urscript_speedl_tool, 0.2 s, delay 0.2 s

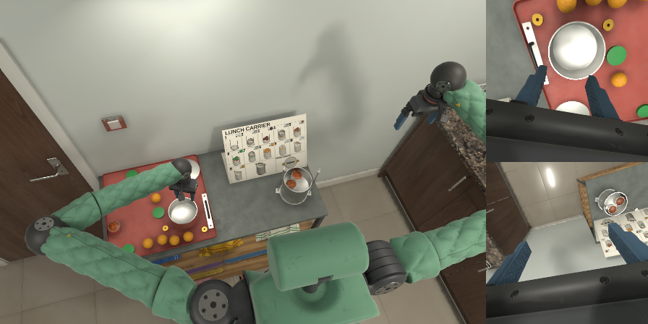R 593 917 698, 0 100 0, -97 0 -23, 110. L -209 1402 644, -1 99 -11, -98 1 18, 56. Base. Camera 1611, 3 86 51, 100 -3 0

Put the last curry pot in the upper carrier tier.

speedl(in_tool([0.002, 0.002, -0.001, 0.00, 0.00, 0.00]), a=5) # right
rq_move(0) # right
speedl(in_tool([0.065, 0.229, 0.052, 0.06, 0.02, -0.47]), a=5) # left
rq_move(126) # left
set_base([0.000, 0.000, 0.00])
